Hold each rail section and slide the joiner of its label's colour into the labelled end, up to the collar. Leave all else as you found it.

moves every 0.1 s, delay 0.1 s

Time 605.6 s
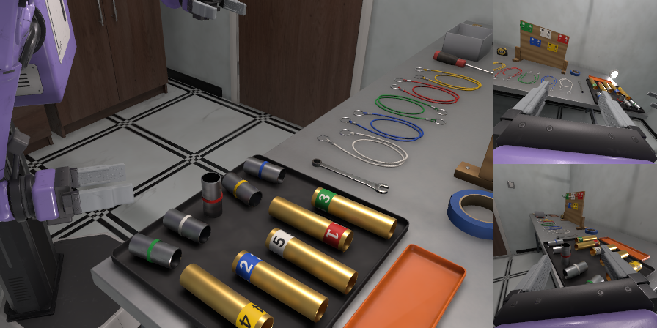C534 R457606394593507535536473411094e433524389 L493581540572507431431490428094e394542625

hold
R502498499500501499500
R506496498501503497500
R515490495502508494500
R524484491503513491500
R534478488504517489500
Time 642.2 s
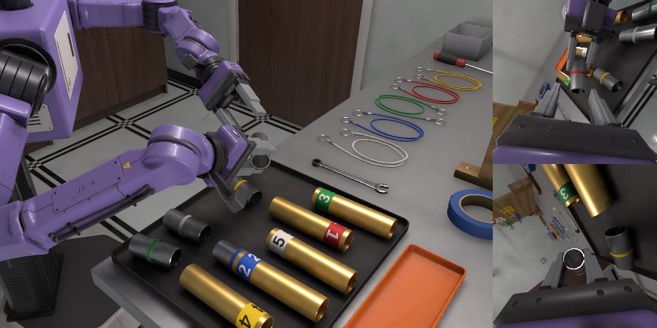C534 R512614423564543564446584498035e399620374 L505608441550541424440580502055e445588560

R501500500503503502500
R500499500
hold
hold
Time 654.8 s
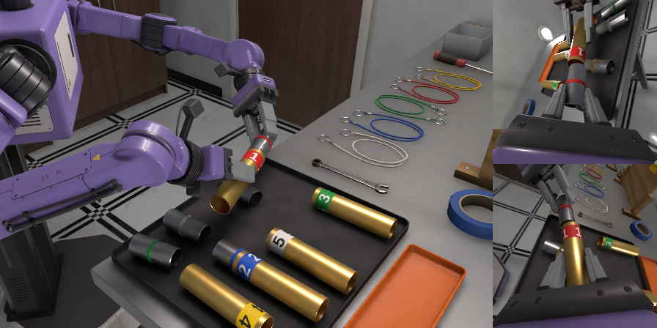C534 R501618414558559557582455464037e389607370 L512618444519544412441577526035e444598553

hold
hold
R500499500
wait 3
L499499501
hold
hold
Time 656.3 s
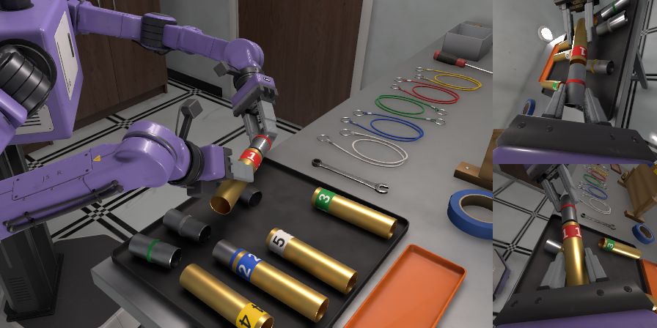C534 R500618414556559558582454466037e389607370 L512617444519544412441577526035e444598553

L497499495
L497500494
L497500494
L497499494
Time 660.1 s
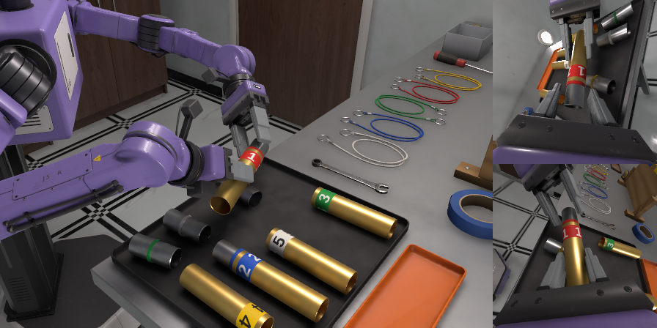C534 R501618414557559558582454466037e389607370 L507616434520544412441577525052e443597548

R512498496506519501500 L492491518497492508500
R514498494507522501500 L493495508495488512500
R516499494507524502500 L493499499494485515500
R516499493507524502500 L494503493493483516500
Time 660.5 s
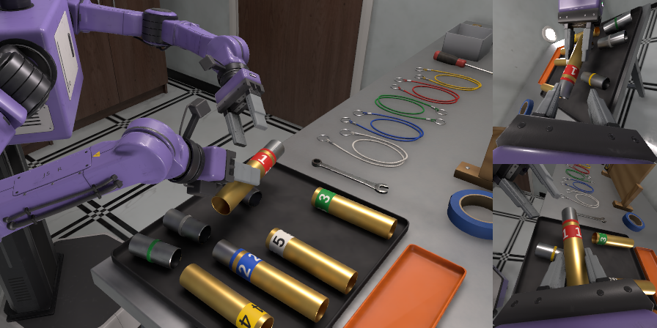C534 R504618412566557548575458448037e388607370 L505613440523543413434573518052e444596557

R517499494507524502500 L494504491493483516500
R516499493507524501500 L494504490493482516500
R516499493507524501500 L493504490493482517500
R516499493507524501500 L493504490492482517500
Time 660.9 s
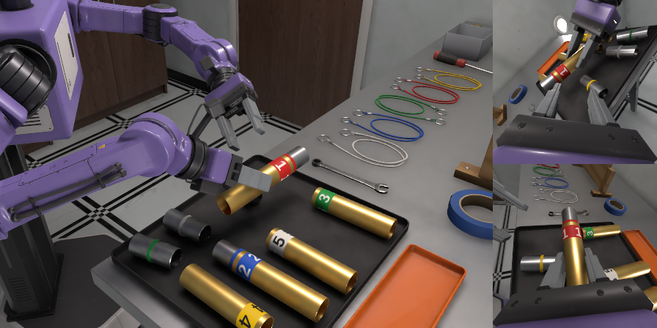C534 R510618410576556533558465426037e390607369 L503614438533541415420560498052e445593558

R516499493507524501500 L493504490492482517500
R516499493507525501500 L494505491492482517500
R515499493507525501500 L494505491493482517500
R514499493507525502500 L494505491493482516500
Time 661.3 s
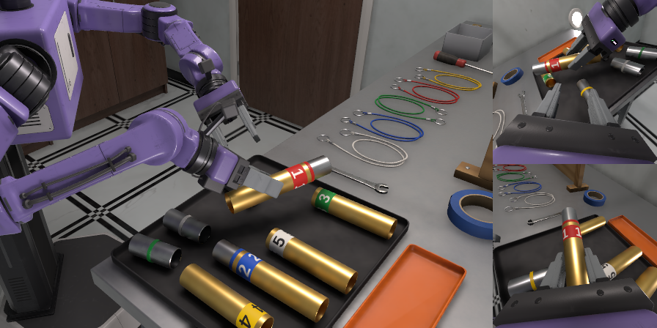C534 R516619407582556513532474409037e396604368 L501616434543542420412540474052e445594555

R514499493507524502500 L493505491493482516500
R514499493507524502500 L493505491493482516500
R514500493506524501500 L493504491492482517500
R514499493506524501500 L494505492493482516500
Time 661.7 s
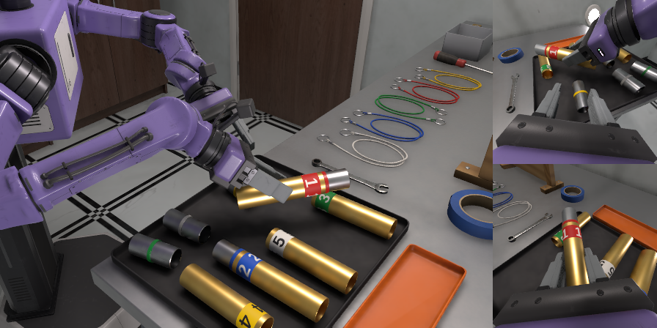C534 R521619405581558497510481402037e403600367 L499618431549544425413523456052e444597552

R513500494506524501500 L494505493493483515500
R513500494507524501500 L496503495495486512500
R513500494507524502500 L497502497496491508500
R513500494506524502500 L498501499498495504500
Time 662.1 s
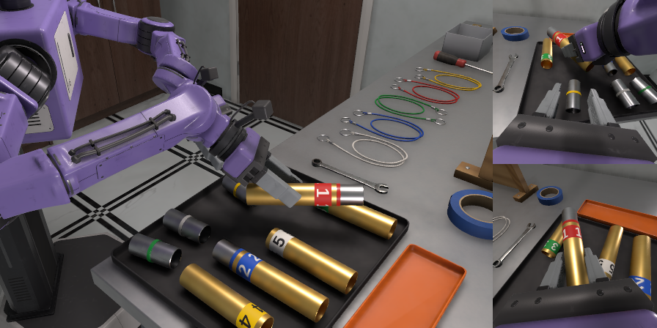C534 R525620403576561479482489402037e413592368 L497620429555547432421504439052e443600547

R512500494506524502500
R511500495506524501500
R510499495506523501500
R508502496505520501500
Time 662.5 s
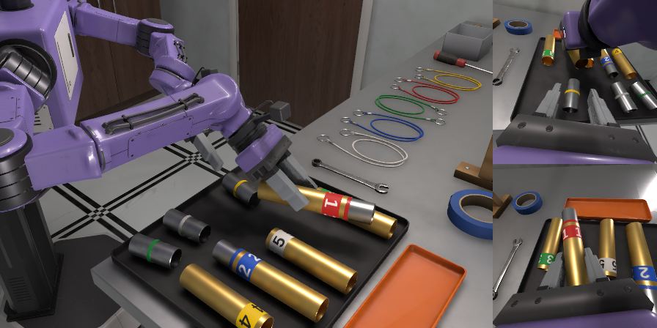C534 R530620400566565464456495410037e425583371 L497620428557548433424500435052e443600546

R505506497504515501500
R502514499502510500500
R501521500501505500500
R500525500
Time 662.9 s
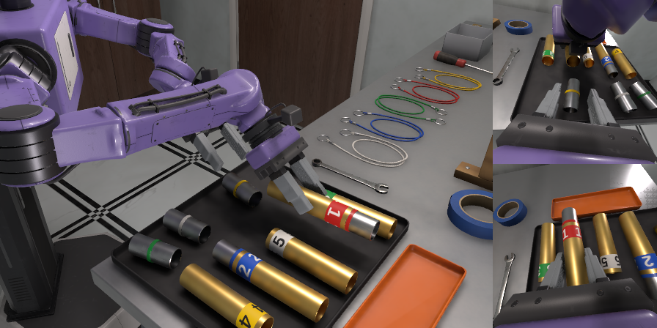C534 R532623399557568455439499421037e432577375 L497620428557548433424500435052e443600546

R500525500
R499520500
R499513501
R499507501
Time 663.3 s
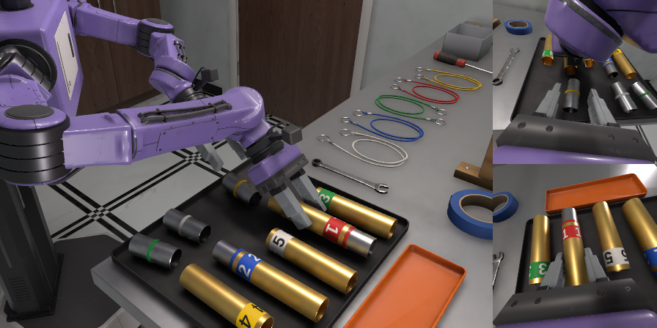C534 R532632399556569454438499422037e434578376 L497620428557548433424500435052e443600546

R500503500
hold
hold
R500500499500500500518
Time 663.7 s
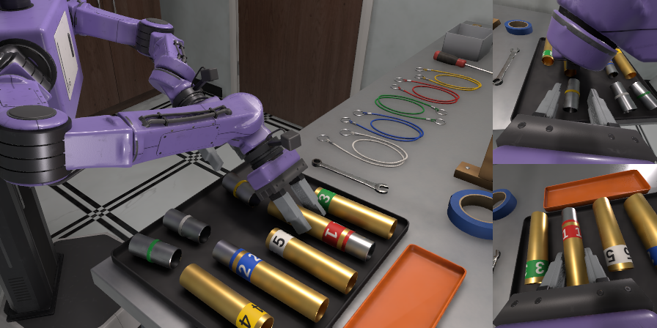C534 R532633399557568454438499422037e434578376 L497620428557548433424500435052e443600546

hold
hold
R500500500
hold
hold
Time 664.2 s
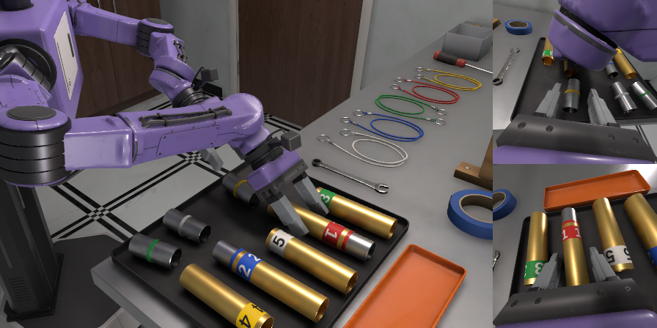C534 R532633399557568454438499422055e434578376 L497620428557548433424500435052e443600546

hold
hold
R500501501
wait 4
R500494500
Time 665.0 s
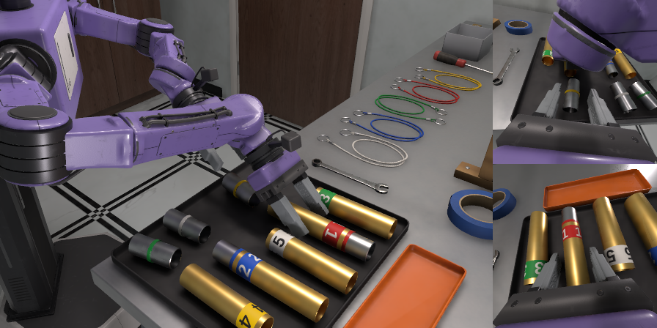C534 R532633399557568454438499422055e434578376 L497620428557548433424500435052e443600546

R500487500
R499477499
R497470497
R490471490
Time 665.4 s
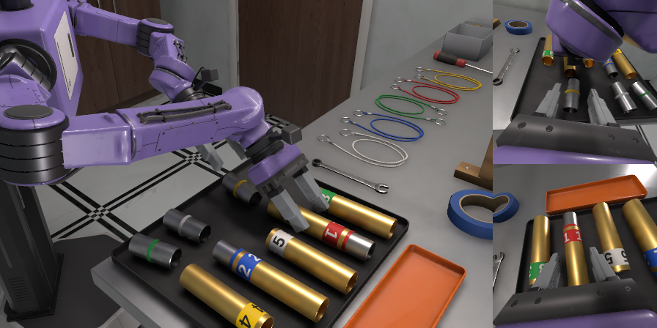C534 R532629399557568454438499422055e434578376 L497620428557548433424500435052e443600546

R483477481499501499500
R472486469
R464493459499501498497
R457498453499501498500
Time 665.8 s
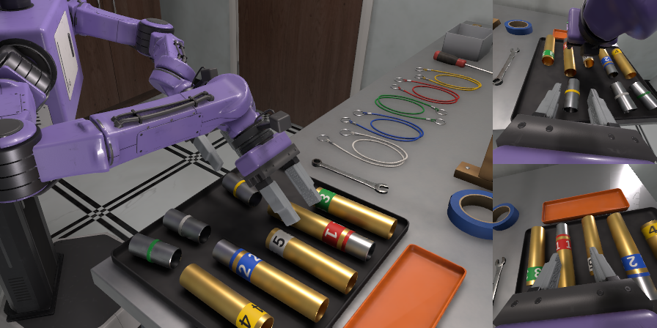C534 R526621392557568453437499422054e427581372 L497620428557548433424500435052e443600546

R454499449498502498500
R453499448498502498500
R453499448498502498500
R454500450498502498500e441537509
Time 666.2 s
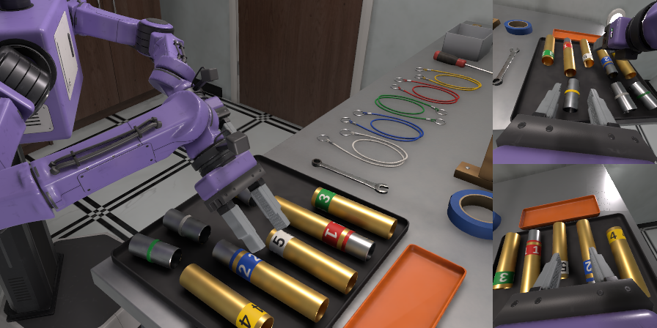C534 R511621375558566452437500423052e406599368 L497620428557548433424500435052e443600546

R458500454e448529511
R466499463498501499500
R476499473498501499500
R486499484
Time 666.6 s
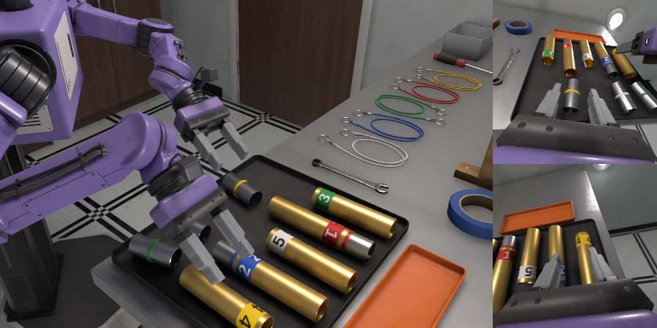C534 R498621361559564451436500423052e389610371 L497620428557548433424500435052e443600546

hold
hold
hold
hold
R500504500 L501503499
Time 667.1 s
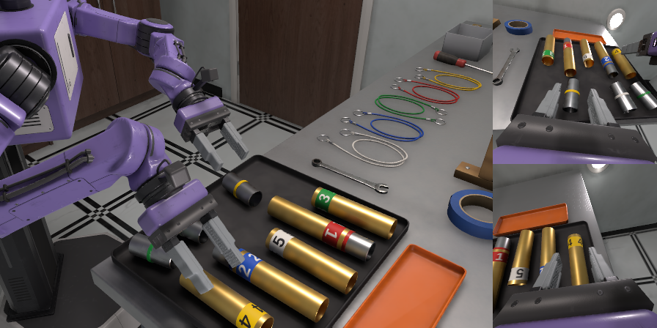C534 R496621358559563450435500424052e384613372 L497620428557548433424500435052e443600546

R500508499 L502506498500500501500
R501515498500501500500 L503513497
R502521497 L504519497
R503524497 L503523496
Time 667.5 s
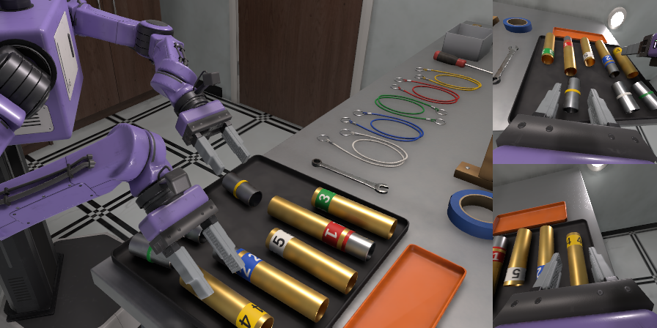C534 R496624357559563449435500424052e384613373 L498622428556549433424499435052e442601545

R504524497 L503524496
R503520498 L502519497
R502515499 L502514498
L501508499
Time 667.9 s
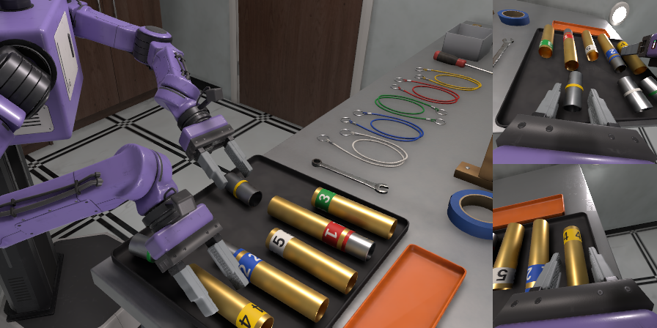C534 R497631356559563449435500424052e383615373 L499630426556549433424499435052e441604543

R500503500
hold
hold
R500500500500500500460 L500500500500500500460
R500500500500500500460 L500500500500500500460
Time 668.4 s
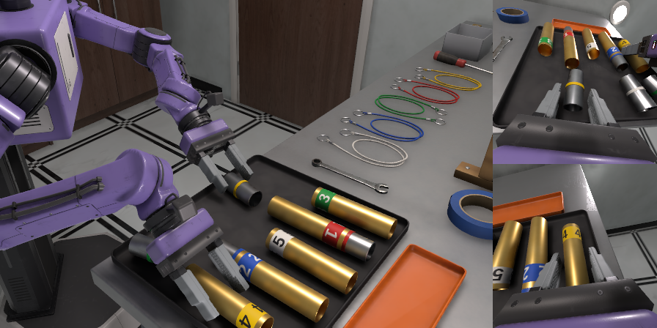C534 R497633356559563449435500424052e383615374 L499631426556549433424499435052e441605542

R500500500500500500460 L500500500500500500460
R500500500500500500490 L500500500500500500490
R500500500500500500490 L500500500500500500490
R500500500500500500490 L500500500500500500490
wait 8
R500495500 L500495500
R500488500 L500488500
R500475501500499500500 L501476500500501499500
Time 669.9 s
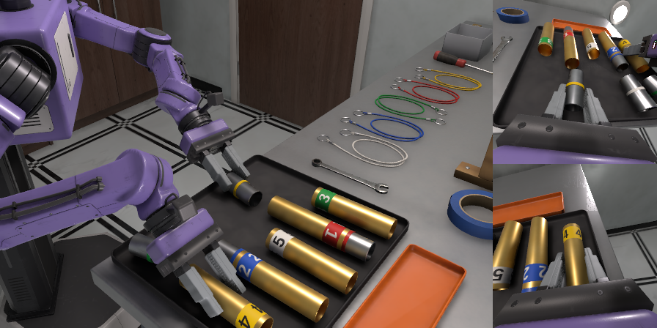C534 R497633356559563449435500424038e383615374 L499631426556549433424499435035e441605542

R500466502499498500500 L500467501500501498500
R500465506498494499500 L501465502500504494500
R501471510496489498500 L502470502500506490500
R502481515495483498500 L504480503501509485500e502499513
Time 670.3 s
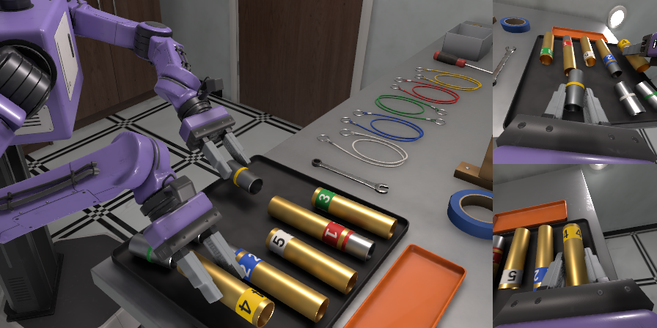C534 R497624357560563450437499423038e385613373 L499622426556548433423501437035e442601543

R502488519494479497500 L504487504501511482500
R502493523493477497500 L504492505500513480500
R502495525493476497500 L505494507499513479500
R502496526493476497500 L505494507499513478500
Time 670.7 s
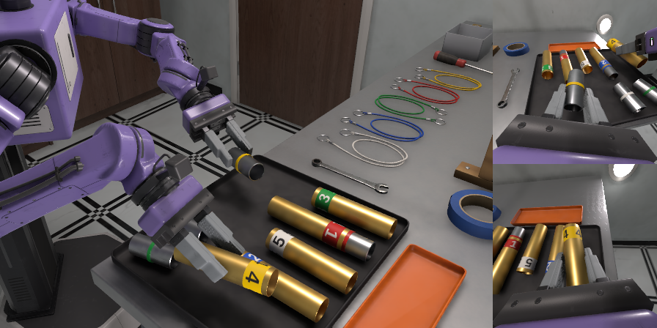C534 R498619362571558461455495411038e380616375 L501617427556538427418517446035e443601547

R502496525493476497500 L505494507499513478500
R501496525493476497500 L505494506500512478500
R500496526493475497500 L504495506500512478500
R500496526493475497500 L504495507501512478500
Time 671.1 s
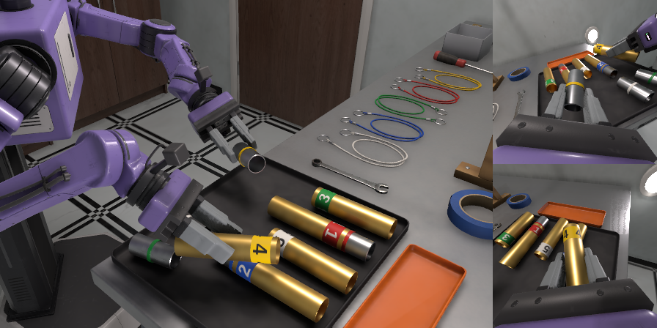C534 R499618371582553477480489403038e376619378 L502615429552524418417538458035e443603553

R500496527493476497500 L504496507502512479500
R500496526494476497500 L504496507503512479500
R500496526494476497500 L504496507504512480500
R499497526494475497500 L504496507505512480500
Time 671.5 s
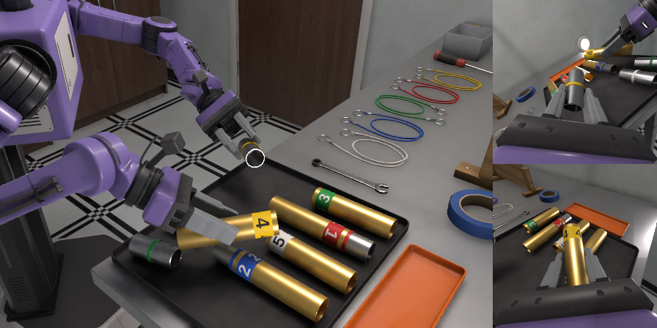C534 R499617380587550497508481402038e373619379 L504614431545513412424558470035e444601556

R499497526493476497500 L504496507506511480500
R498497526493476497500 L504497508506511481500
R498496527493476497500 L503497508507512481500
R498496527493475498500 L504498508508512482500
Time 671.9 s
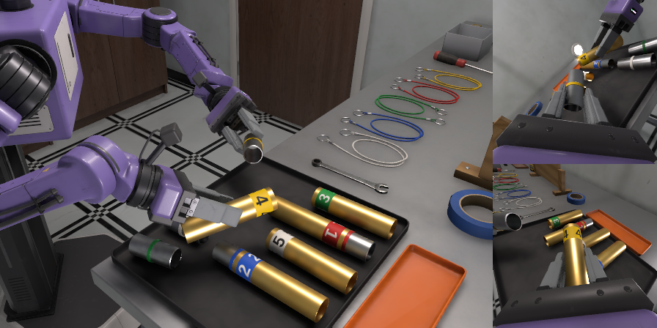C534 R499616388586547518533473410038e372618379 L505613433535510407437576484035e445596557

R498497526493475497500 L503498507508513482500
R497497525493476497500 L503498507508513483500
R497497526493476497500 L503498507508513482500
R496497526493476497500 L503498507508513482500
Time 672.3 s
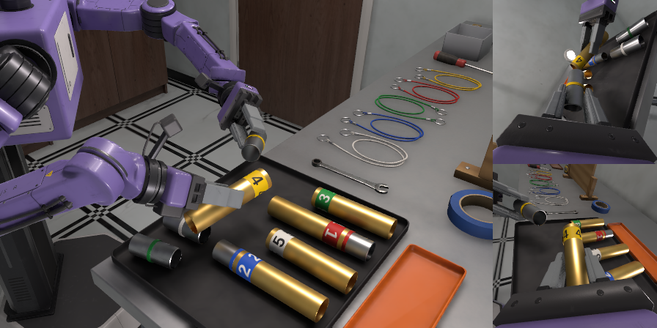C534 R498615397580547538556465425038e375617377 L506612436524512404453588500035e445589556

R496497526493476497500 L503498507507512483500
R496498523494476498500 L502499506505511486500
R496498520494478498500 L501499504504508489500
R497498515495483498500 L500500503502505493500
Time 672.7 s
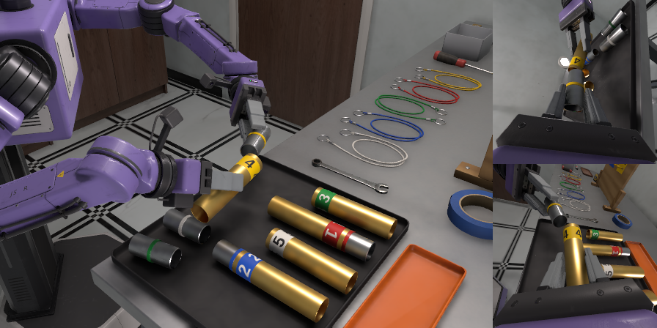C534 R497614406567549556575457449038e381614374 L507612438512517402474596514035e445586552

R498498510497488498500
R499498506498493499500
R499499503 L500499500
hold
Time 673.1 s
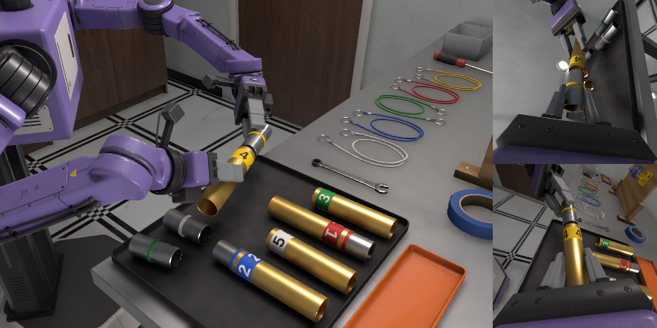C534 R496614409559550563580454461038e384613373 L507612439509518402479596516035e445586552

hold
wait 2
L498499501
L497499501
L497499499
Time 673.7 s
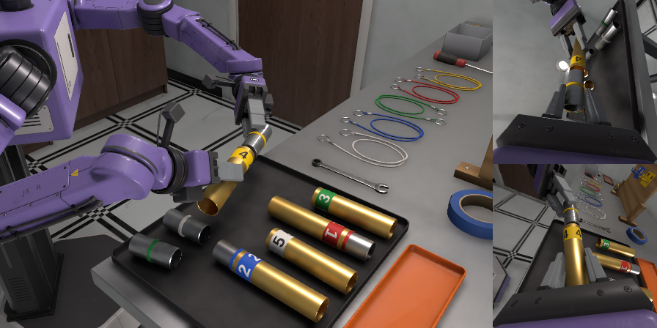C534 R496614409559551563580454462038e384612372 L507612439509518402478596516035e445586552

L497499497
L497500495
L497500494
L496500493
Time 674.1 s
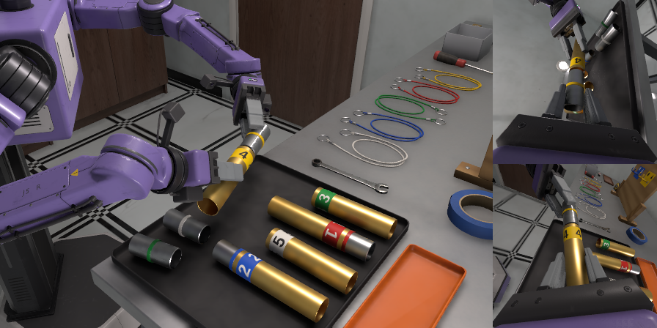C534 R496614409559551563580454462038e384612372 L507612438509518402478596516035e445586552

L496500493
L496500493
L497500494
L497499494
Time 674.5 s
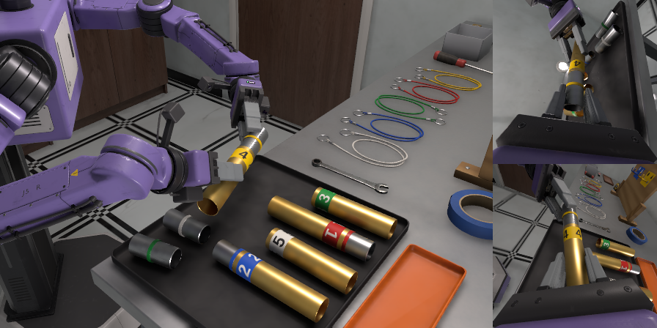C534 R496614409559551563580454462038e384612372 L505612435509518402479596516035e445586550

L497499494
L497499494
L497500494
L497500494
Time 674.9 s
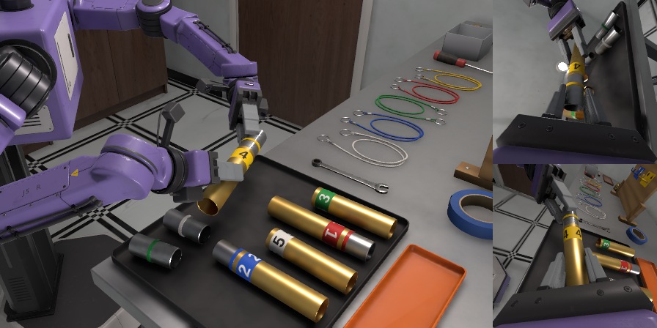C534 R496614409559551563580454462038e384612372 L505612433509518402478596516035e444586549

L497500494
L497499494
L496499493
L496499493
